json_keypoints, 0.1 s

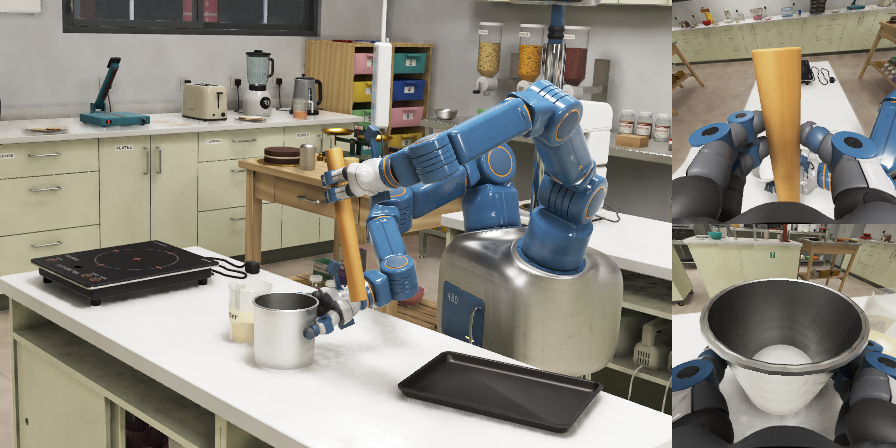R 660 214 73, 95 2 -32, 2 -100 0, 100, tips 0 -63 117, 15 62 118, -15 58 118. L 606 263 338, 36 -86 -36, -93 -38 -4, 25, tips 0 24 115, 15 -24 117, -15 -24 117. Camera 1317 1858 650, -39 -89 -21, -92 39 4
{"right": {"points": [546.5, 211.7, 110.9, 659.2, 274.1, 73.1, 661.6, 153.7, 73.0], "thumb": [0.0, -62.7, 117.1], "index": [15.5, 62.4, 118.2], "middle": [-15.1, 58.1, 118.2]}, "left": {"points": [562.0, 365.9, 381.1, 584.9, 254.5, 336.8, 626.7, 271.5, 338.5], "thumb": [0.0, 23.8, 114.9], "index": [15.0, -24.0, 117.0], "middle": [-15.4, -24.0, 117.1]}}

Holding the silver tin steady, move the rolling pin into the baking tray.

{"right": {"points": [546.4, 211.7, 110.9, 659.2, 266.8, 73.0, 661.3, 161.2, 73.2], "thumb": [0.0, -45.4, 119.2], "index": [15.4, 47.6, 120.2], "middle": [-15.2, 44.3, 119.2]}, "left": {"points": [534.7, 381.3, 372.0, 559.5, 280.1, 310.6, 587.8, 290.6, 312.2], "thumb": [0.0, 8.4, 106.2], "index": [15.2, -10.0, 110.8], "middle": [-15.2, -10.9, 110.8]}}
